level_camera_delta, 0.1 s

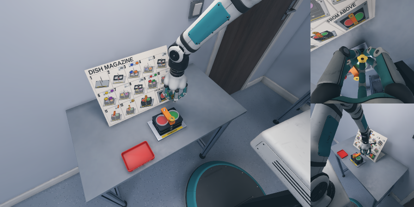R 90 559 491, 0 100 1, 64 0 -77, 22, tips 0 -19 146, 18 -6 147, 11 15 146, -11 16 146, -17 -6 146. Base. Camera 687, 0 78 62, 100 0 0

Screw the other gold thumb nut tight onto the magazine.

R469496459499487500485t500510495i485506492m492488492r510488492l515504491 B500500500
